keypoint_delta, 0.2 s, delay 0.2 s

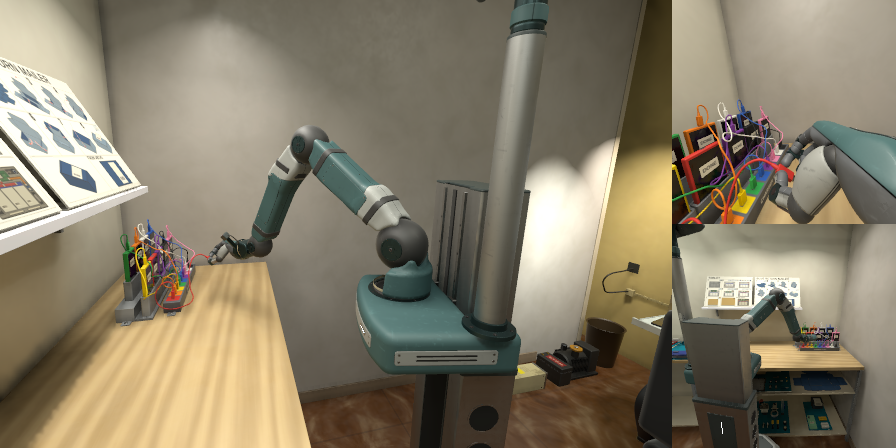R -424 359 1067, -81 59 -4, -20 -22 95, 1, tips 18 36 106, 19 58 108, 7 45 63. Base. Camera 501, 1 20 98, 100 -3 0

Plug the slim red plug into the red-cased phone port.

R471495489459408491464415484t501511494i502490495m500500500 B500500500
